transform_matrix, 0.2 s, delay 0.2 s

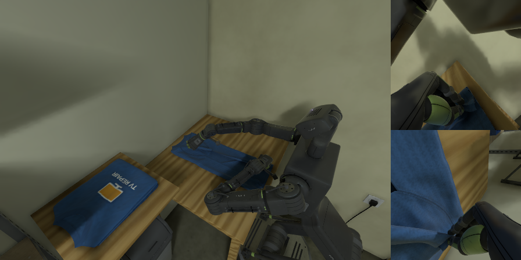R 702 25 862, 70 -28 -66, 7 94 -33, 0, tips 15 38 125, 22 51 126, 4 47 126, -12 47 122, -27 49 109. L 213 -116 838, 3 -39 -92, 12 92 -38, 0, tips 16 -40 124, 23 -52 126, 3 -49 125, -12 -47 121, -28 -49 109. Base. Camera 64 775 1745, 50 -62 -60, -79 -61 -2
right matrix: -0.710 0.075 0.700 0.702 -0.178 0.943 -0.282 0.025 -0.681 -0.325 -0.656 0.862; gripper: 0.000; thumb: 0.015 0.038 0.125; index: 0.022 0.051 0.126; middle: 0.004 0.047 0.126; ring: -0.012 0.047 0.122; little: -0.027 0.049 0.109
left matrix: -0.992 0.122 0.026 0.213 0.102 0.916 -0.389 -0.116 -0.071 -0.383 -0.921 0.838; gripper: 0.000; thumb: 0.016 -0.040 0.124; index: 0.023 -0.052 0.126; middle: 0.003 -0.049 0.125; ring: -0.012 -0.047 0.121; little: -0.028 -0.049 0.109
base: 0.000 0.000 0.000

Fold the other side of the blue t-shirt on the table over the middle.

right matrix: -0.698 0.045 0.715 0.702 -0.223 0.935 -0.277 0.032 -0.681 -0.353 -0.642 0.840; thumb: 0.017 0.055 0.119; index: 0.020 0.040 0.122; middle: 0.004 0.043 0.123; little: -0.028 0.049 0.109
left matrix: -0.992 0.123 0.029 0.213 0.101 0.906 -0.410 -0.113 -0.077 -0.404 -0.912 0.829; thumb: 0.019 -0.069 0.110; index: 0.019 -0.032 0.117; middle: 0.004 -0.042 0.121
